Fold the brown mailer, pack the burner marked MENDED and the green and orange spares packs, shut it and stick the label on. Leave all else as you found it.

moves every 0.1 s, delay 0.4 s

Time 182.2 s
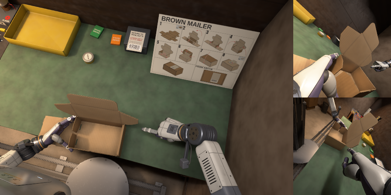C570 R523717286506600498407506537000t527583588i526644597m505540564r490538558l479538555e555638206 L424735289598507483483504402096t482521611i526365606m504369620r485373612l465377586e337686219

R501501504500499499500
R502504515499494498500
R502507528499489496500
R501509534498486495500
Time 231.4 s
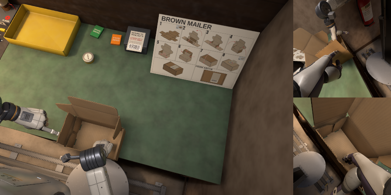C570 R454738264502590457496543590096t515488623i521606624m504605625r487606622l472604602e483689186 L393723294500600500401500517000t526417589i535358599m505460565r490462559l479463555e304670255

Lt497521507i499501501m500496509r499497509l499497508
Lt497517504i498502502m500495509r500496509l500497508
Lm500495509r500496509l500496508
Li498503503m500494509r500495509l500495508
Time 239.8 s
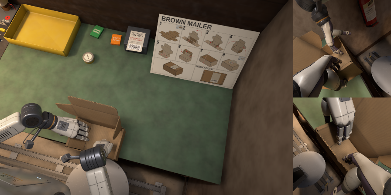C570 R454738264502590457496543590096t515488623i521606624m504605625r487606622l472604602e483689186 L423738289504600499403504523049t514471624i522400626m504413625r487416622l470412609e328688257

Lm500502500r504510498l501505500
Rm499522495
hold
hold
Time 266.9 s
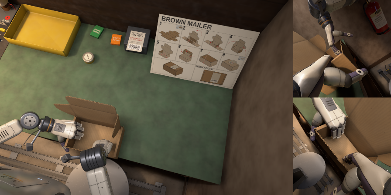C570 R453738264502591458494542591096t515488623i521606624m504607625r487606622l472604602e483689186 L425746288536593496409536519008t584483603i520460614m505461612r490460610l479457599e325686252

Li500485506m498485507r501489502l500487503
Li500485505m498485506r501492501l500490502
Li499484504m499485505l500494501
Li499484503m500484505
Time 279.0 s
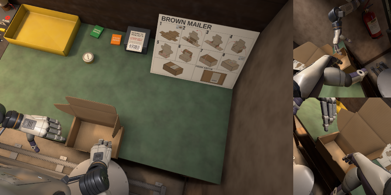C570 R456725263500600493486507599096t515488623i521606624m504607625r487606622l472604602e497677171 L403719286525597495404525515052t584484603i521400626m504432625r488432621l472430609e303669252

R544489491499490508500e582441525 L477498512501483504500e492480485
R548488492496489508500e580430535 L492501513500482502500e502503478
R546489492495489508500e563428537 L503503512500483501500
R531491496496493507500e532453523 L506504509500487500500
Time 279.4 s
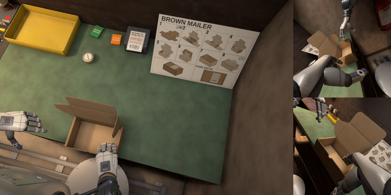C570 R462721260493599511477488597096t515488623i521606624m504607625r487606622l472604602e513661164 L383716290517599501402517491052t584484603i521400626m504432625r488432621l472430609e290649247

R516493501497497505500e505484501 L504503506501491500500
R510494504498499503500e488504484 L502502504501494500500
R509494504498499503500e483510480 L502501503500494500500
R509494504498499504500e486509485 L503501503500494500500
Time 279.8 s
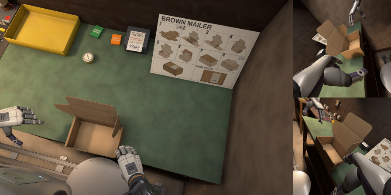C570 R481716257480598503464490593096t515488623i521606624m504607625r487606622l472604602e545634177 L381717296514599505407515467052t584484603i521400626m504432625r488432621l472430609e290648239

R509495504498499505500e495503495 L504501504500495500500
R510492509497499507500e505498506 L506502506500493499500
R512487520494501511500e511502516 L508504509501487499500
R514481529491503514500e510511519 L510505511501483500500
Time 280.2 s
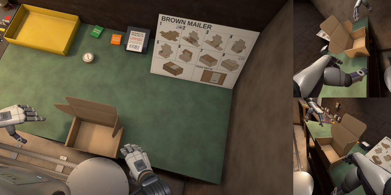C570 R485714258474597499463491592096t515488623i521606624m504607625r487606622l472604602e543631174 L382717297514599506410515458052t584484603i521400626m504432625r488432621l472430609e294654233

R515478533490504516500e506520519 L511504513501481500500
R515478533490504517500e506522521 L511504513500481499500
R515479532490504517500e510515527 L511505513500481499500
R513482528492503514500 L510504511501485500500
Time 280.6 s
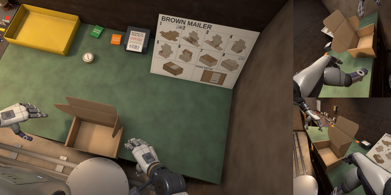C570 R490709264463593493464492593096t515488623i521606624m504607625r487606622l472604602e544632175 L384719301513599509418516446052t584484603i521400626m504432625r488432621l472430609e301662226

R507490516495502508500 L506502506501492500500
R501497504
hold
L498500499500500500500
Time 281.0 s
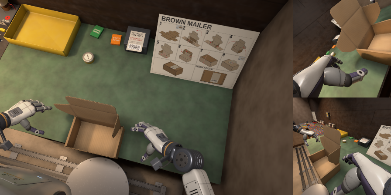C570 R495699278442579483470499595096t515488623i521606624m504607625r487606622l472604602e547639185 L389720306511599512436517425052t584484603i521400626m504432625r488432621l472430609e320675215

hold
hold
R501501501
R501501500 L499500500
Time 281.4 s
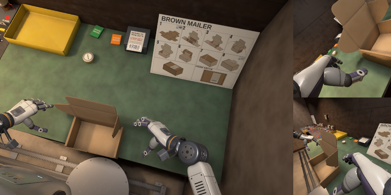C570 R496697280438576481471500596096t515488623i521606624m504607625r487606622l472604602e549640189 L390721307511598514439517423052t584484603i521400626m504432625r488432621l472430609e327678213

hold
hold
hold
hold
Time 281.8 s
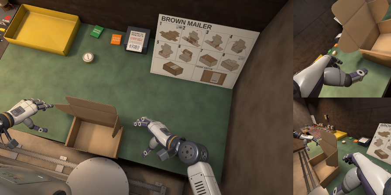C570 R496698280438576481471500596096t515488623i521606624m504607625r487606622l472604602e549640189 L390721307511599513439517423052t584484603i521400626m504432625r488432621l472430609e327678213

hold
hold
Lt491496506i500496499m500504500r500504500l500504500
Lt480483513i502486495m501514495r500515495l501514498
Lt479478510i502490496m501515493
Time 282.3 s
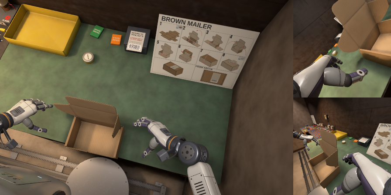C570 R496698280438576481471500596096t515488623i521606624m504607625r487606622l472604602e549640189 L389721307511598514439517423052t584484603i521400626m504432625r488432621l472430609e326678213

Lt476467499i502493497m501514493r501514494l503513496
Lt477465491i502494496m500513491r502513492l505511495
Lt478468486i502491495m500512491r502513492l505511495
Lt482474482i501489494m501512490r502512491l504511494
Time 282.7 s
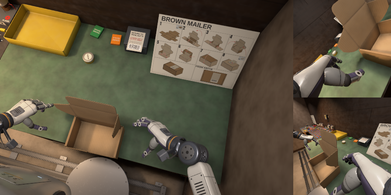C570 R496698280438576481471500596096t515488623i521606624m504607625r487606622l472604602e549640189 L389721307511598514439517423044t571475612i522391623m504441623r487441619l472439608e326678213

Lt487479481i501487492m501511489r501511490l504510493
Lt490486486i501489492m500510489r501510490l504510492
Lt493492493i501490492m500509488r501509489l504509492
Lt496497497i501490491m500508488r501508489l506507491
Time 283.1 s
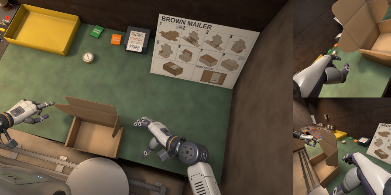C570 R496698280438576481471500596096t515488623i521606624m504607625r487606622l472604602e549640189 L389721307511599513439517423000t542435604i524382618m505458612r490458610l478454602e326678213

Lt503500499i501489490m500505490r501507488l507505492
Lt503500500i501490490m500502493r501506489l506504492
Lt500501500m500500494r501503491l506502493
Lt496500500m500499495r500501493
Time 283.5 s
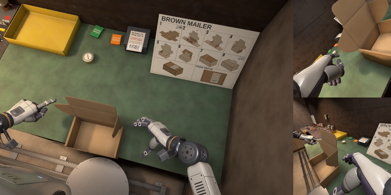C570 R496698280438576481471500596096t515488623i521606624m504607625r487606622l472604602e549640189 L389721307511598514439517423000t530417588i525368609m505470597r491471597l480467593e326678213

Lt496500500m500499495r500500494l505500495
Lt496499500m500499495r499500495l504500495
Lm500499495r499499495l504500495
Lm500498496r499499495l504500495
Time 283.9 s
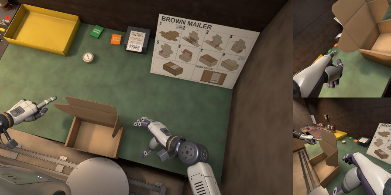C570 R496698280438576481471500596096t515488623i521606624m504607625r487606622l472604602e549640189 L389721307511598514439517423000t531417587i527357598m505474587r493476584l482472585e326678213

Lm500498496r499498496l503500495
Lm500498496r499498496l503500495
Lm500498496r499498496l502500495
Lm500498496r499498496l502500495
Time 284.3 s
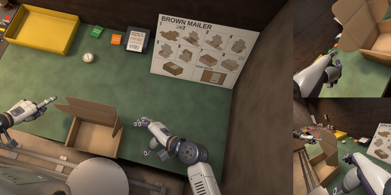C570 R496698280438576481471500596096t515488623i521606624m504607625r487606622l472604602e549640189 L389721307511598513439517423000t527416587i527357597m505472581r492476577l482472580e326678213

Lm500498496r499498496l502500495
Lm500498496r500497496l502499495
Lm500497496r500497497l502499496
Lm500497497r499497497l501499496
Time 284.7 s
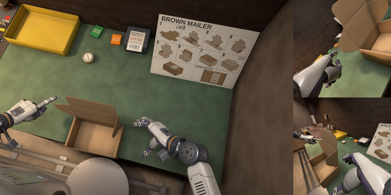C570 R496698280438576481471500596096t515488623i521606624m504607625r487606622l472604602e549640189 L389721307511598513439517423000t526416587i527357597m505469575r492473571l482472575e326678213

Lm500497497r499497497l501499496
Lm500497497r499497497l501499496
Lm500497497r499497497l501498496
Lm500497497r499497497l501498496
